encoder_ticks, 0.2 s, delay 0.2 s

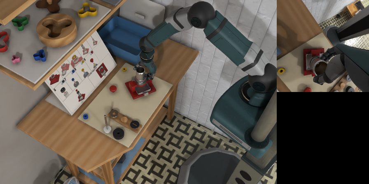R joints -14 52 93 35 168, 603 128 145, 54 26 -80, -72 -35 -60, 55, tips 11 9 124, 21 78 125, 4 79 125. Torso joints 791. Base. Camera -164 872 1426, 43 -40 -81, -69 -72 -1
1888,2645,3108,2442,3957,55,11,9,124,21,78,125,4,79,125,791,0,0,2048

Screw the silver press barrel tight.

1889,2630,3116,2445,3956,60,11,5,124,22,82,125,4,83,125,791,0,0,2048
